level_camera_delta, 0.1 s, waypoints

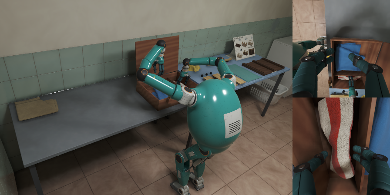R 442 1085 1909, 1 100 1, -84 1 -54, 63, tips 0 -43 146, 12 37 146, -12 37 146. L 153 819 1589, -2 100 -1, -54 0 84, 36, tips 0 27 145, 12 -26 147, -12 -26 146. Base. Camera 1153, 4 55 83, 100 -8 0

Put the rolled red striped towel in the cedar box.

R500492499499500500532t500489498i500520498m500520498 L500500500500500499501t500500500i500499500m500500500 B500500500
